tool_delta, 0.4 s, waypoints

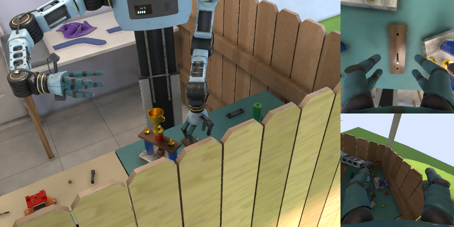R -270 539 843, 100 7 -2, 0 -35 -94, 112, tips 19 -66 131, 19 66 131, -19 66 131, -19 -66 131. L 41 940 1032, 0 100 0, -85 0 -52, 68, tips 19 43 131, 19 -42 131, -19 -42 131, -19 42 131. Base. Camera 1035, -5 62 78, 100 8 0

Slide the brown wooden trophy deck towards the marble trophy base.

R500500500 L501500579501499500501t500500500i500499500m500500500r500499500 B500500500
